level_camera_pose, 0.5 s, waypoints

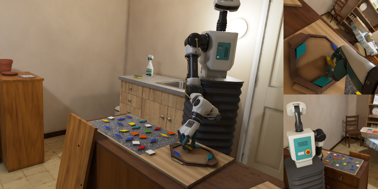R 254 470 1005, 0 100 0, -73 0 -69, 10, tips 18 29 106, 18 64 108, 7 45 63, -10 42 56, -22 42 51. Base. Camera 496, 1 21 98, 100 -7 0
R563617501500600500427500431010t500500500i500500500m500500500r500500500l500500500 B500500500

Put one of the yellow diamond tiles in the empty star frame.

R563619501500600500427500431008t501500500i500499500m500499500r500499501
